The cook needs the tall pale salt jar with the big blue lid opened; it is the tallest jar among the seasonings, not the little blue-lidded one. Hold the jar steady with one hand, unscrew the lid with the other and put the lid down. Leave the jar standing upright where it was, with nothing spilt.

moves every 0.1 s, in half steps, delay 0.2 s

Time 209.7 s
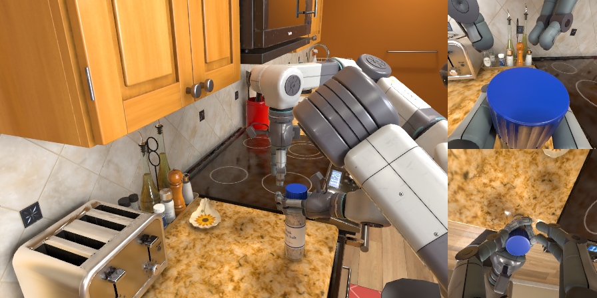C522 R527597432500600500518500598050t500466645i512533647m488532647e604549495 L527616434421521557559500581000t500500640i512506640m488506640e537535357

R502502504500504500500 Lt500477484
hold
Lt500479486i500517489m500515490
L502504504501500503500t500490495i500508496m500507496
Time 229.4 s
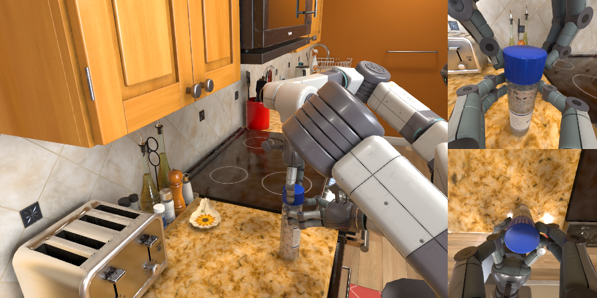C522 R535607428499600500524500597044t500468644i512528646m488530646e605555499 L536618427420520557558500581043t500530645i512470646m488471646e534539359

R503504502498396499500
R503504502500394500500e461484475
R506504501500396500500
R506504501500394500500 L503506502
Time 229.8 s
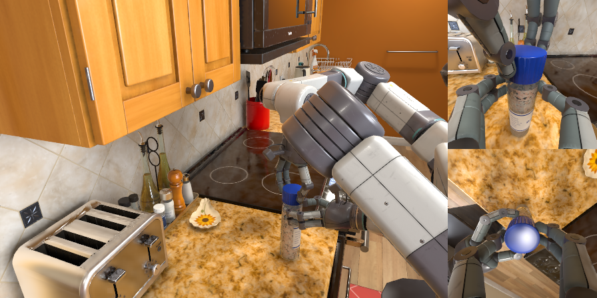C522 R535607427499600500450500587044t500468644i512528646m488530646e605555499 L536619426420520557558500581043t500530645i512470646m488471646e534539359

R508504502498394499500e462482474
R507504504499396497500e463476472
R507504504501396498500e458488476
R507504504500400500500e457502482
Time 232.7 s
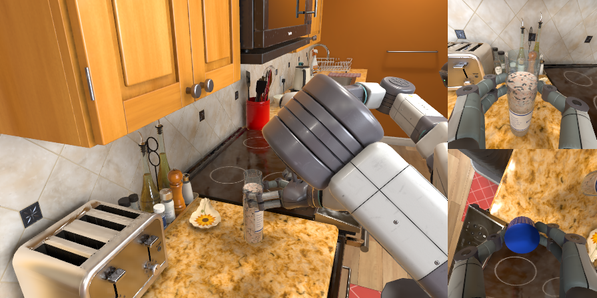C522 R549626455501600500401501489043t500468644i512528646m488530646e632570509 L506605431416522550552500586043t500530645i512469646m488470646e524534340

R504582500500514500500e444470489 L407476537502492504500e478506467
R502556504502508501500e444470489 L410478541501492505500e477512475
R502538504e449474489 L410478541501492505500e479514481
R503526502e452480491 L411478539501492505500
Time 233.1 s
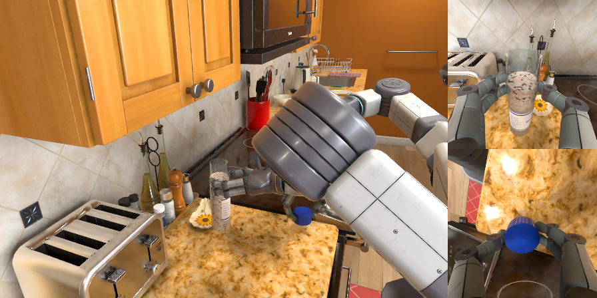C522 R549644454501600499400501500043t500468644i512528646m488530646e630570509 L488600436413520546547500588043t500530645i512469646m488470646e522536339

R503518502e452482491 L410476541502492504500
R503510502e453478489 L410478541502492504500
L410480541501492505500
L407488541
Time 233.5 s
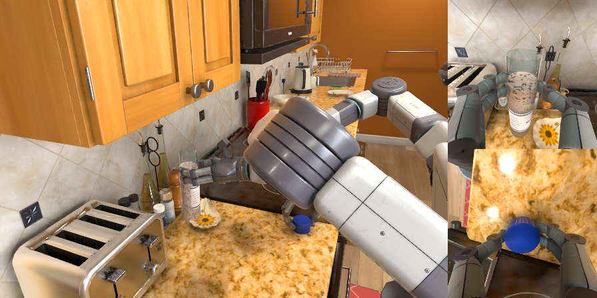C522 R549650454500600500400500501043t500468644i512528646m488530646e628569509 L464595446410517540540500592043t500530645i512469646m488470646e520542345

L406492543501498503500
L404498542
L409500542
L415510539500502500500
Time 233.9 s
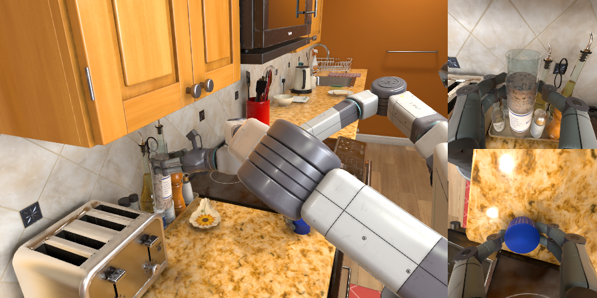C522 R549650454500600500400500501043t500468644i512528646m488530646e628569509 L446593453408515536537500593043t500530644i512469646m488470646e518550350

L425522535499502497500t500461482i500535487m500534487
L443542527499500495500
L459554520499500495500
L473552515499502495500
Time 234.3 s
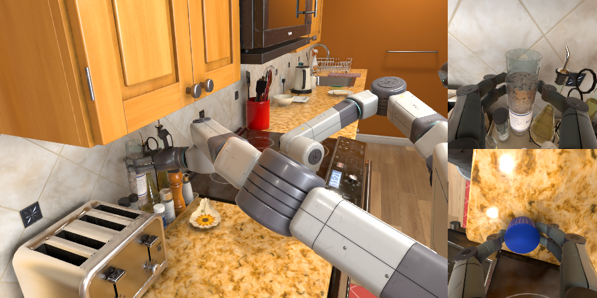C522 R549650454500600500400500502043t500468644i512528646m488530646e628569509 L425596461408517536537500593043t500530645i512469646m488470646e518567361

L480540511499502495500
L491520508
hold
hold
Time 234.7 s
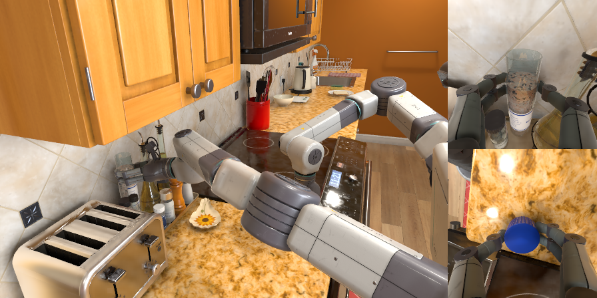C522 R549650454500600500400500502043t500468644i512528646m488530646e628569509 L419607463409521536537500593043t500530645i512469646m488470646e519576365

Rt500531489i500474492m500473492 L502510504
Rt500511497i500491498m500490498 L502522504
Rt500499500i500501500m500501500 L504532505
Rt500499500i500501500m500501500 L504532505
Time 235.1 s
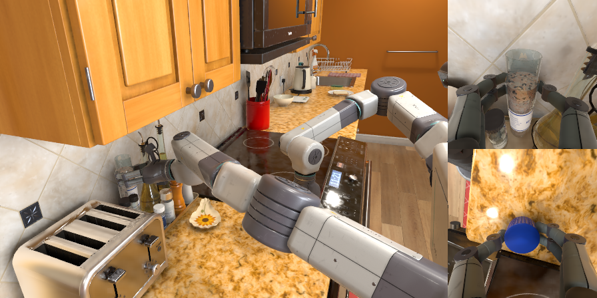C522 R549650454500600500400500502044t500468644i512528646m488530646e628569509 L419609463409521537537500593043t500530645i512469646m488470646e519577365

R504504505t500499500i500502500m500502500 L502530504
R504500505t500499500i500502500m500502500 L502526504
R502478504t500495500i500507500m500506500 L501514503
R505450503t500488501i500513500m500511500 L501508503
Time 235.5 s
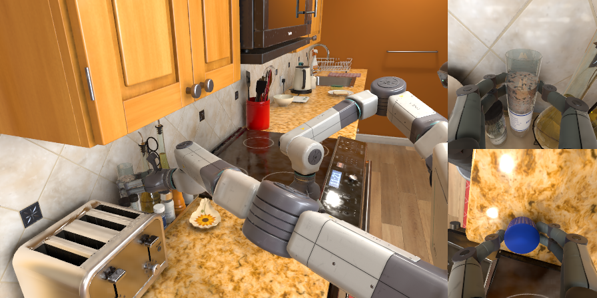C522 R549650454500600500400500501049t500465644i512530646m488532646e628569509 L419616463409521537538500593043t500530645i512469646m488470646e519580366

R512424500t500487501i500515500m500513500
R520408498t500492500 L502500504
R535404495t500497500e496466491
R547410490e498472492
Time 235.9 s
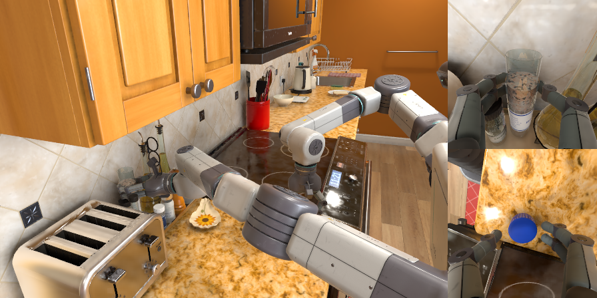C522 R550638454500600500400500501073t500453645i512543647m488543647e633566508 L419617463409521537538500593043t500530645i512469646m488470646e519581366

R546422492
R536442493
R520468498
hold
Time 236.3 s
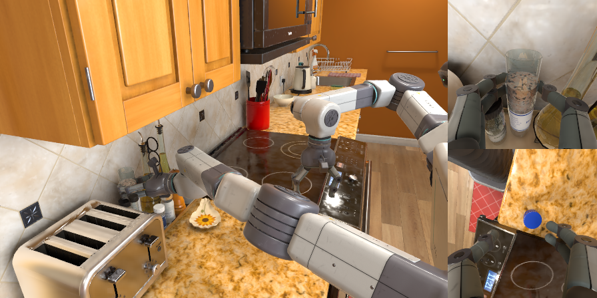C522 R558619451500600500400500501078t500452645i512547646m488546646e641566508 L420617463409521537538500593043t500530645i512469646m488470646e520581366

hold
hold
hold
hold
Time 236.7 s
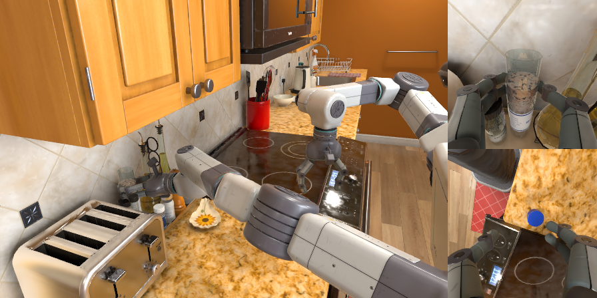C522 R560617451500600500400500501078t500452645i512547646m488546646e641566508 L419617463409521537537500593043t500530645i512469646m488470646e520581366

Lt500479494i500519495m500518495
Lt500499500i500501500m500501500
Lt500501500i500499500m500499500
Lt500501500i500499500m500499500
L500498504t500501500i500498500m500498500
L500496504t500501500i500498500m500498500
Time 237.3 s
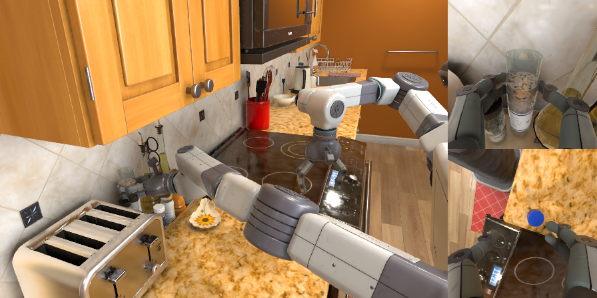C522 R560617451500600500400500501078t500452645i512547646m488546646e641566508 L420617463409521537538500593047t500532645i512468647m488469647e520581366

L500492504t500506500i500494500m500494500
L501486503t500508500i500495500
L503478502t500505500
L508470502
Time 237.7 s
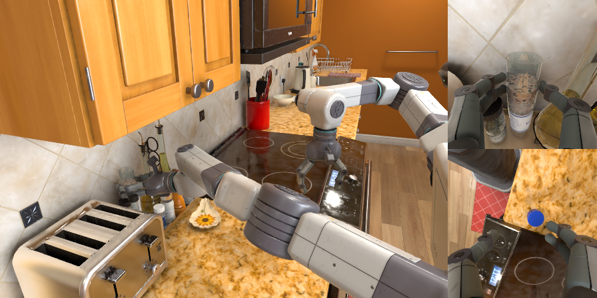C522 R560617451500600500400500501078t500452645i512547646m488546646e641566508 L419616463409521537537500593052t500535645i512465647m488466647e519580366

L520460498
L535454490
L559462481e472420436
L578474473e479414433
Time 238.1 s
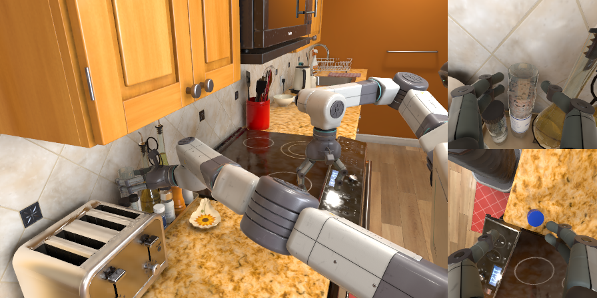C522 R560617451500600500400500501078t500452645i512547646m488546646e641566508 L422608461409521537537500593060t500540645i512462647m488462647e517571361

L585478468
L588486467
L587480469
L586482471
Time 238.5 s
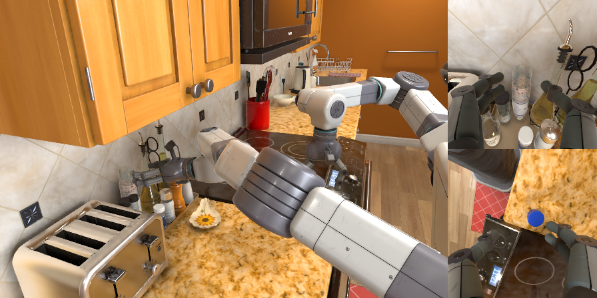C522 R560617451500600500400500501078t500452645i512547646m488546646e641566508 L436603456409521537538500593061t500540645i512462647m488462647e516559354

L574484475
L557488482
L532494493
hold
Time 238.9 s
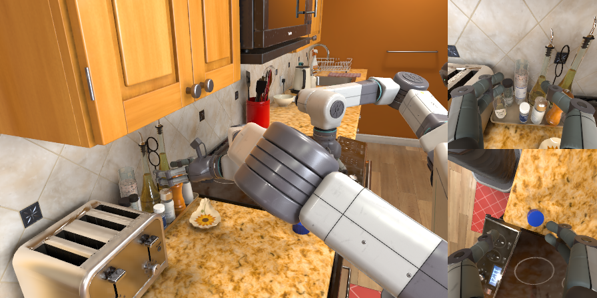C522 R560617451500600500400500501078t500452645i512547646m488546646e641565508 L454599449409521537538500593061t500540645i512462647m488462647e517548347

L501500503
hold
hold
hold
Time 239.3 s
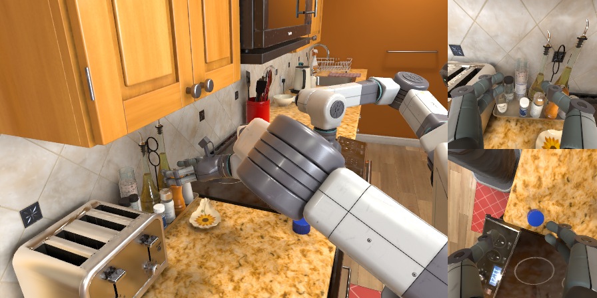C522 R560617451500600500400500501078t500452645i512547646m488546646e641565508 L458598447409521537538500593061t500540645i512462647m488462647e518546346

hold
hold
hold
hold
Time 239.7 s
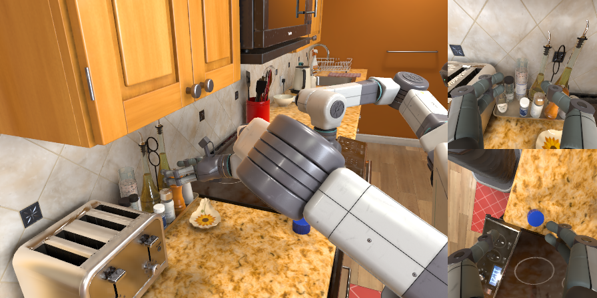C522 R560617451500600500400500501078t500452645i512547646m488546646e641565508 L458598447409521537538500593061t500540645i512462647m488462647e518546345

hold
hold
hold
hold
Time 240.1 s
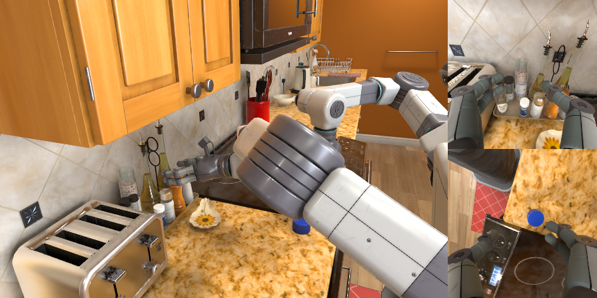C522 R560617451500600500400500501078t500452645i512547646m488546646e641565508 L458598447409521537538500593061t500540645i512462647m488462647e518546346

hold
hold
hold
hold
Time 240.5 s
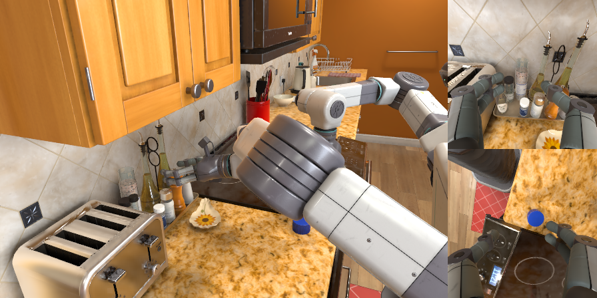C522 R560617451500600500400500501078t500452645i512547646m488546646e641565508 L458598447409521537538500593061t500540645i512462647m488462647e518546346

done
